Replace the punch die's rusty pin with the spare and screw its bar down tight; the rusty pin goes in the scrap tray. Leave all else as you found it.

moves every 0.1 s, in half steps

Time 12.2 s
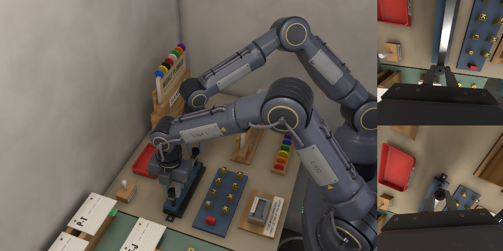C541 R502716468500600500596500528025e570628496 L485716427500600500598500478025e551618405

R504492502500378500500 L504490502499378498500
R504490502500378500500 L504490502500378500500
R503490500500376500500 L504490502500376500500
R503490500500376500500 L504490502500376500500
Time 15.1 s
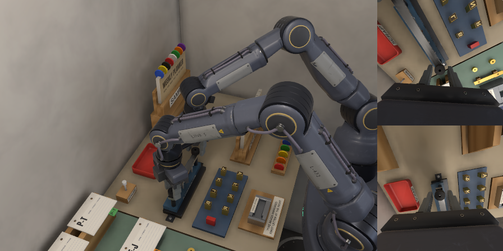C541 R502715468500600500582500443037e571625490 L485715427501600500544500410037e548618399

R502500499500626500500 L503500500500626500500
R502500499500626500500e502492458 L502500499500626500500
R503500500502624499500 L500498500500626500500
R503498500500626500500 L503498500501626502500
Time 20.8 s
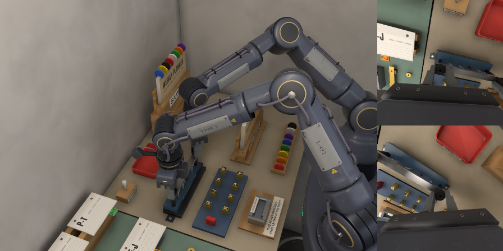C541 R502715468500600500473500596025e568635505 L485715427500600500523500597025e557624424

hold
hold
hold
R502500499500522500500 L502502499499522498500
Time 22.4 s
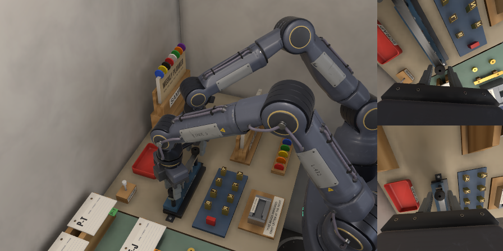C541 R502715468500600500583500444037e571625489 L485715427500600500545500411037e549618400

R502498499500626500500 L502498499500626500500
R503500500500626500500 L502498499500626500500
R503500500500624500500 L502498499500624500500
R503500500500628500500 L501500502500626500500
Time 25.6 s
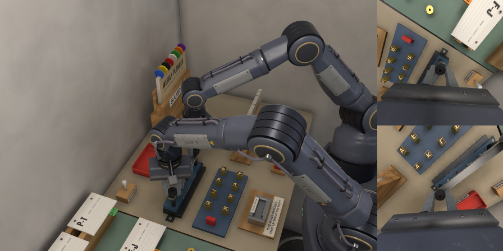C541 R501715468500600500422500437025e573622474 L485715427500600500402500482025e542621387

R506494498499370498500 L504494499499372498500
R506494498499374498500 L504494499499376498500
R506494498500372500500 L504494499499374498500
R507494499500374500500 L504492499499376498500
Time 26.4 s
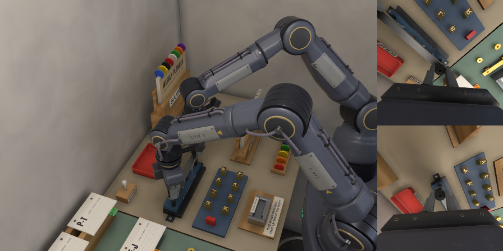C541 R501715468500600500579500438025e571625489 L485715427500600500540500408025e548618399

R506492501500372500500 L506492501499374498500
R504492502500372500500 L506492501500374500500e515506547
R504492502500372500500 L506492501500374500500
R504492502500372500500 L504490502499374498500
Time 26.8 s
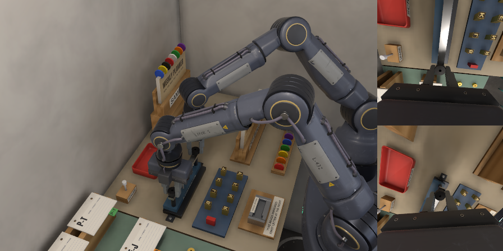C541 R502715468500600500597500525025e570628496 L485715427500600500597500475025e552618408

R504492502500374500500 L504490502499376498500
R504490502500372500500 L504490502500374500500
R503490500500376500500 L504490502500376500500
R503490500500374500500 L504490502500372500500
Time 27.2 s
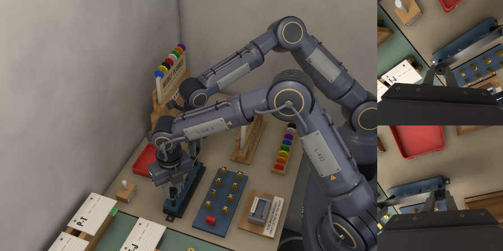C541 R502715468500600500541500591025e569632501 L485715427500600500581500559025e555621417

R503490500498374501500 L503490500500372500500
R503490500498398501500 L503490500500400500500e509522546
R502490499500444500500 L503490500500444500500
R502490499500484500500
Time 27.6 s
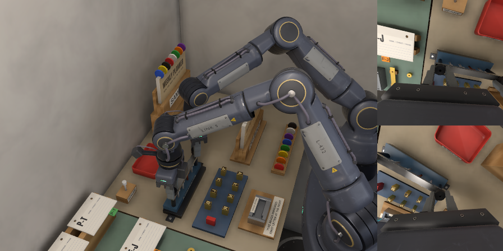C541 R502715468500600500475500597025e568635505 L485715427500600500526500597025e557624425

hold
hold
R502490499498500501512 L503490500500502500512
hold
L503490500500500500500
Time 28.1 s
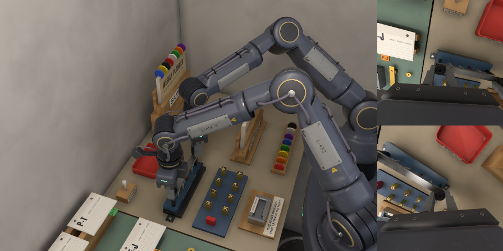C541 R502715468500600500473500596025e568635505 L485715427500600500523500597025e557624425

hold
hold
hold
R503502500500522500500 L502502499500522500500
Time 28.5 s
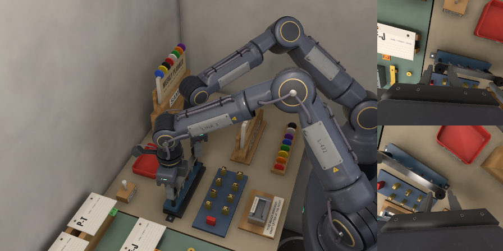C541 R502714468500600500473500596037e568635505 L485714427500600500523500597037e557624425

R503500500500570500500 L502500499500570500500
R503498500500608500500 L503498497500608500500
R502498499502624499500 L502498499500624500500
R502498499502624499500 L502500499500624500500
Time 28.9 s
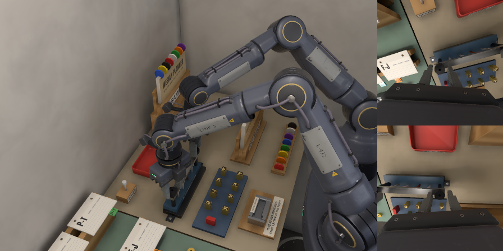C541 R502714468500600500537500593037e569632502 L485714427501600500577500564037e555621419

R502500499500626500500 L502498499500626500500
R503500500500624500500 L502498499500624500500
R503498500500624500500 L503498500500624500500
R502498499500624500500 L503498500502624499500
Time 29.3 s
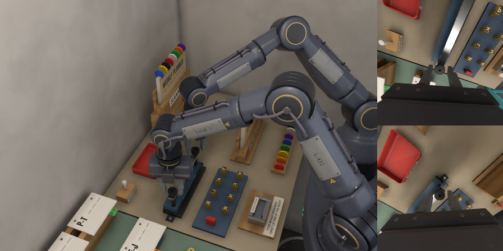C541 R502714468500600500596500528037e570628496 L485714427500600499598500478037e552619410

R503498500500624500500 L503498500502624499500
R503500500500626500500 L502500499501624502500
R503498500500626500500 L502500499501626502500
R502498499500624500500 L503498500500626500500
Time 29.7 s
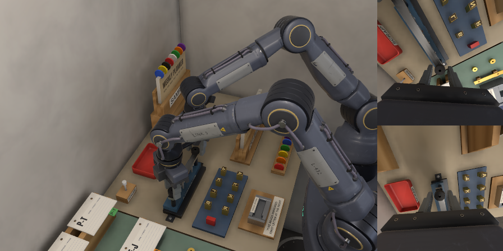C541 R502714468500600500582500443037e571625490 L485714427500600500544500410037e549618401

R502498499500624500500 L503498500500624500500
R502500499502628499500 L503498500500626500500
R503500500502626499500 L502500499500626500500
R503500500500626500500 L500498500500626500500
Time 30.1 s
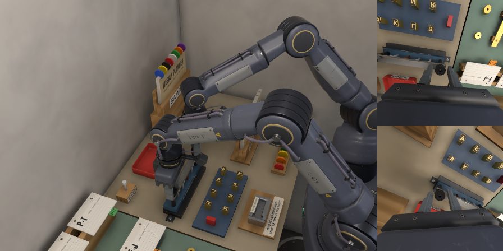C541 R502714468500600500507500400037e572623482 L485714427500600500458500409037e546618394

R503498500500626500500 L501498502500626500500
R503498500500626500500 L503498500500626500500e487510477
R500498500500626500500 L503500500500626500500
R501500502500624500500 L503500500500624500500
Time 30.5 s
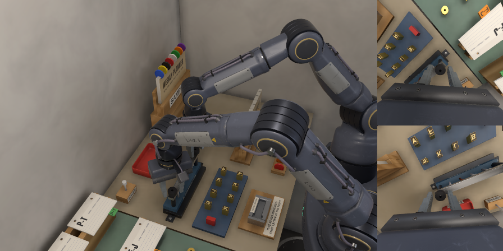C541 R502715468500600500426500432037e573623475 L485715427500600500403500476037e543620388

R503500500500626500500e501502453 L503500500500626500500
R503500500501626502500 L502498499500626500500
R502498499501624502500 L503498500500624500500
R503500500500624500500 L503500500500624500500
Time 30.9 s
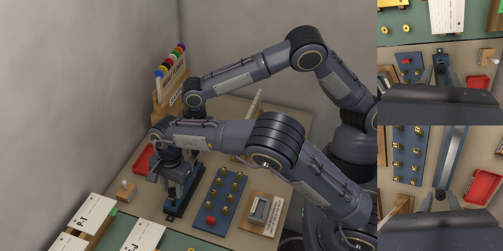C541 R502715468500600500401500516037e573623465 L485715427500600500421501562037e540622382

R503500500500624500500 L503500500500626500500
R501498502500624500500 L501500502502624499500
R503498500500626500500 L501498502502626499500
R503498500500602500463 L503500500501602502463
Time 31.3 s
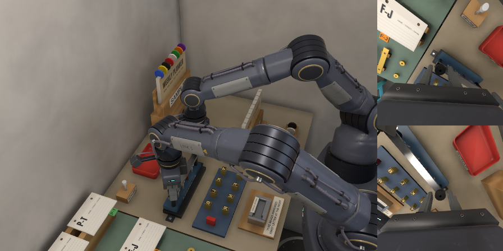C541 R502715468500600500450500587037e573625457 L485715427501600500499500600037e537626377

R503500500500556500500 L503498500501558502500
R501500502500518500500
hold
R503498500
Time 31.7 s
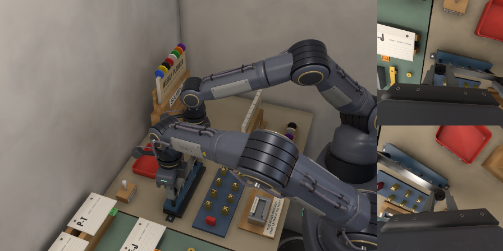C541 R502715468500600500474500597026e573626455 L485715427500600500524500597026e536626376

hold
R503498500500476500500 L503498500500476500500
R503498500500430500500 L503498500500430500500
R503498500500392500500 L503498500498392501500
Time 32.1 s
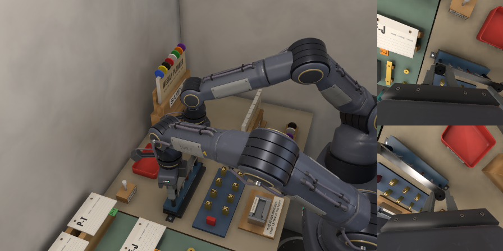C541 R502715468500600500455500589025e573625457 L485715427500600501503499600025e537626377

R503498500500376500500 L503498500498376501500
R504498499498376501500 L503498500500376500500
R504496499498376501500 L503496500499376498500
R504496499500374500500 L502496499499374498500
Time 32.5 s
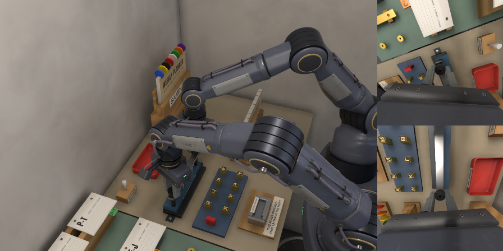C541 R502715468500600500405500531025e573623466 L485715427500600501432500573025e540623382

R504496499500374500500 L502496499499376498500
R504496499499372498500 L503496497499372498500
R504496499499374498500 L504496499499372498500
R504496499499374498500 L504496499499374498500
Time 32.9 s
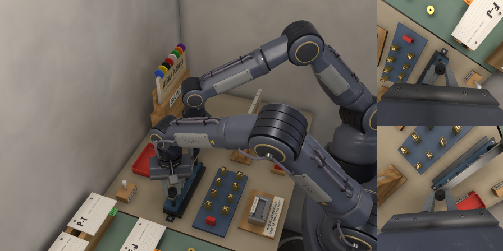C541 R501715468500600500423500436025e573622474 L485715427500600500402500481025e543620387

R504496499499374498500 L504496499499376498500e515492537
R504494499500376500500 L504496499499376498500
R504494499500374500500 L504494499499374498500
R506494501499374498500 L504494499500374500500
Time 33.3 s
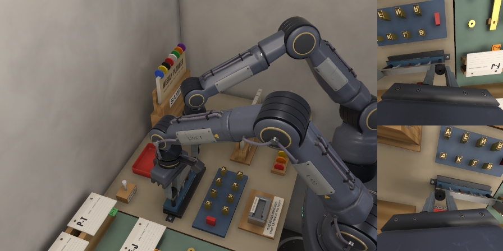C541 R501715468500600500491500400025e572623482 L485715427500600500444500417025e546619394

R506494501499374498500 L504494499500374500500
R506494501500374500500 L506494501500374500500
R506494501500372500500 L506494501500372500500
R506494501500376500500 L506494501502376499500
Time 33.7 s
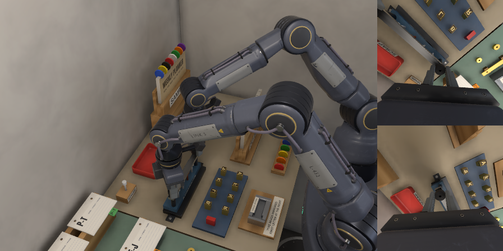C541 R501715468500600500573500432025e571625489 L485715427500600500531500405025e549618401

R506492501500376500500 L506492501500376500500
R506492501500374500500 L506492501500374500500
R504492502500376500500 L506492501500376500500
R504492502500376500500 L504492502500376500500
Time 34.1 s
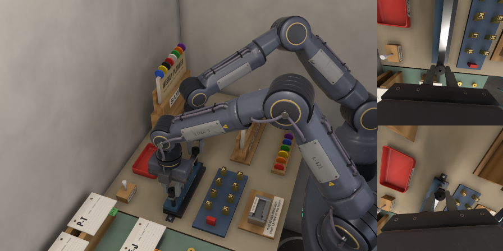C541 R502715468500600500597500525025e570628496 L485715427500600500597500475025e552618409

R503492500500376500500 L504492502500376500500
R503492500500374500500 L504492502500374500500e515516550
R503492500500376500500 L504492502500376500500
R503490500500374500500 L504492502500374500500
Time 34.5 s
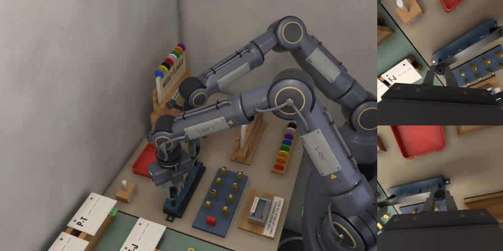C541 R502715468500600500540500591025e569632502 L485715427500600500580500560025e555621418

R503490500500376500500 L503490500500376500500
R503490500500398500500 L503490500500398500500e508524545
R503496500500444500500 L503496500500444500500e504520533
R501504502500482500500
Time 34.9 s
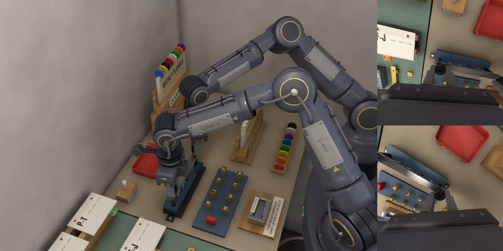C541 R502713468500600500475500597025e568635505 L485713427500600500525500597025e558624426

R502502499
hold
hold
hold
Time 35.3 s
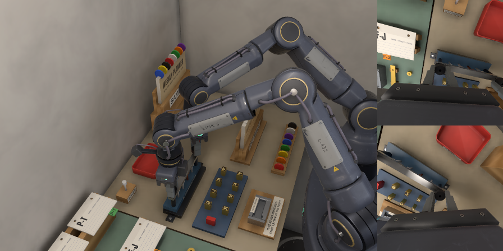C541 R502714468500600500473500596025e568635505 L485713427500600500523500597025e558625426

R502498499
hold
L502498499500500500500
R502498499
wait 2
R502492499 L503492500
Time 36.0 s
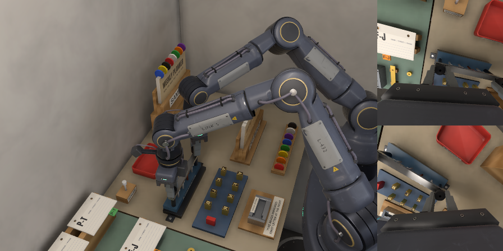C541 R502714468500600500473500596025e568635505 L485714427500600500523500597025e558625426

R502484499 L503484500
R502478499 L502478499
R501480502 L502480499
R490486510500508500500 L489486509
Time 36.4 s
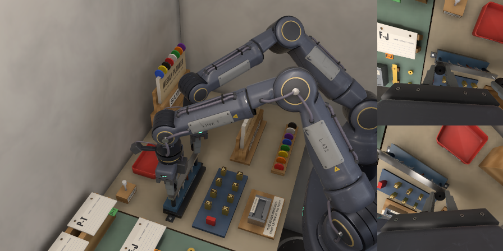C541 R502710468500600500473500596025e568634505 L485710427500600500523500597025e558624426

R475492520500516500500 L471494521
R458498534500524500500 L449500536
R445502547500530500500 L436502544
R450514543500528500500 L440514541e447562517
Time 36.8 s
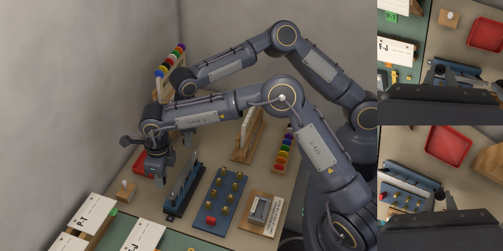C541 R493710474500600500488500599025e565638504 L475710434501600500523500597025e551631427

R462530533500522500500 L455530531e456564522
R481552518501512502500 L477552516e472554523
R494568505 L494566505
R502578499 L501576502
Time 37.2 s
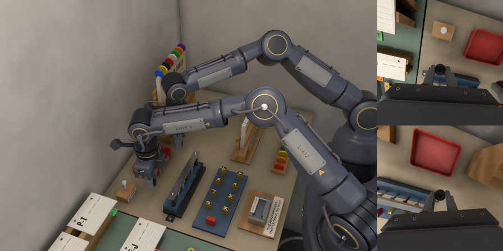C541 R488718479500600500499500600025e561644504 L469718438501600500523500597025e545641432

R502578499500500500500 L502578499
R502568499 L502568499
R502552499 L502552499
R504534499 L503532500
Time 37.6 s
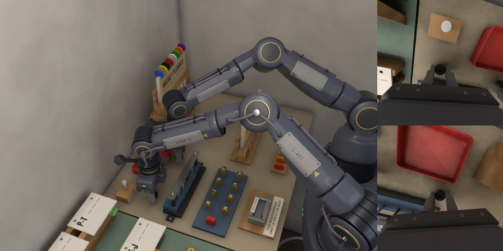C541 R488733479501600500499500600025e558650504 L469733438500600500523500597025e542647433

R503516500 L503518500
R502504499
L502500499
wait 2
R502500499500500500515 L502500499500500500515
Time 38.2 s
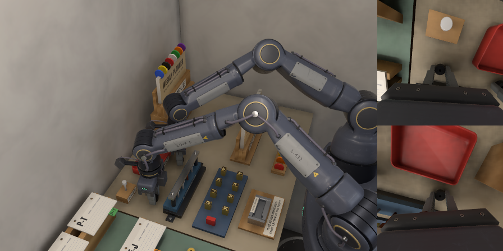C541 R488736479500600500499500600025e557651504 L469736438500600500523500597025e542648434

hold
hold
hold
hold
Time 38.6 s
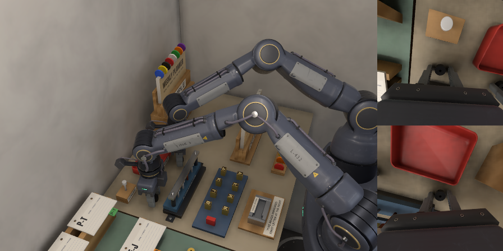C541 R488737479500600500499500600040e557651504 L469737438500600500523500597040e542648434

hold
R502486499 L502484499
R502462499 L502460499
R502428499 L502426499
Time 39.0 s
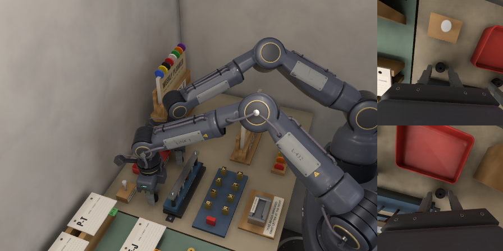C541 R488732479500600500499500600040e558650504 L469732438500600500523500597040e542647433

R503396500 L502392499
R502386493500510500500 L504380492500508500500
R505404478500532500500 L507400477500526500500
R509438457500558500500 L510436458500550500500
